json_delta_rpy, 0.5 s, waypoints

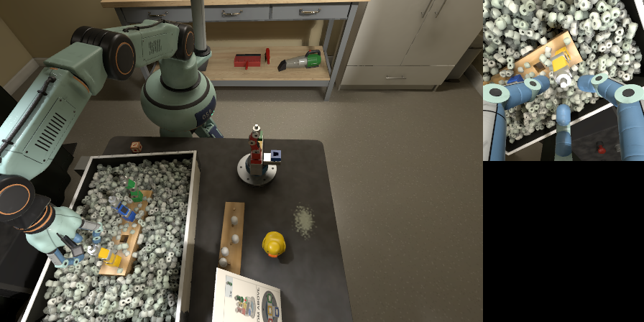R 194 -658 228, 0 -1 -100, -54 -84 1, 36, tips 0 -26 146, 23 13 147, -22 13 146. Base. Camera 640 -603 802, -34 49 -81, 86 51 -5

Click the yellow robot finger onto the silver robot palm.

{"arm": {"position": {"x": -2.1, "y": 0.3, "z": -32.9}, "rotation": {"roll": 0.3, "pitch": -0.6, "yaw": -1.8}, "thumb": {"thumb_x": 0.0, "thumb_y": -0.2, "thumb_z": 0.1}, "index": {"index_x": 0.1, "index_y": 0.4, "index_z": -0.4}, "middle": {"middle_x": -0.1, "middle_y": 0.1, "middle_z": -0.1}}}
